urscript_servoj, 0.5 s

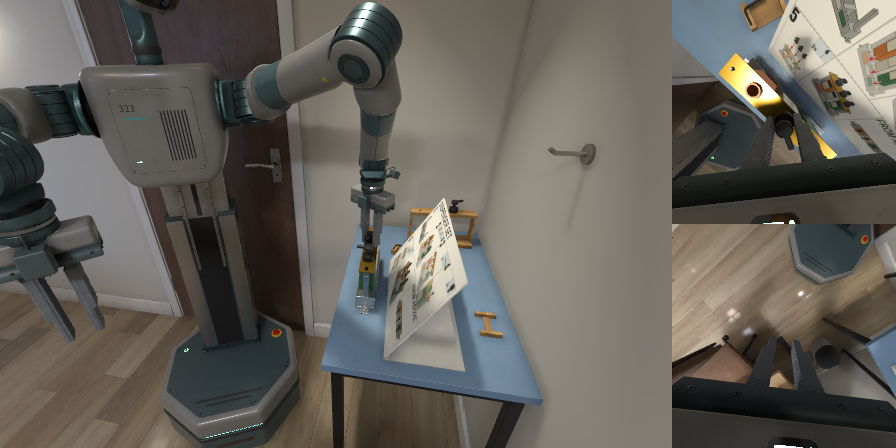R joints 90 24 -89 102 -89 91 -123, 582 -57 1066, 0 0 -100, -36 93 0, 26. L joints 112 24 129 136 -67 -43 138, 240 535 923, 0 1 -100, 87 50 1, 32. Torso joints 800. Base. Camera 1012 246 1431, -85 20 -48, 23 97 -1
servoj([1.5770, 0.4146, -1.5460, 1.7742, -1.5603, 1.5909, -2.1467]) # right
rq_move(202) # right
servoj([1.9559, 0.4131, 2.2521, 2.3653, -1.1614, -0.7480, 2.4028]) # left
rq_move(191) # left
set_torso([0.800])
set_base([0.000, 0.000, 0.0000])

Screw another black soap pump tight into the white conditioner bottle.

servoj([1.5766, 0.4146, -1.5462, 1.7730, -1.5604, 1.5906, -2.1480]) # right
servoj([1.8766, 0.3562, 2.2130, 2.3612, -1.1960, -0.8512, 2.0121]) # left
rq_move(254) # left
set_base([0.000, 0.000, -0.0002])
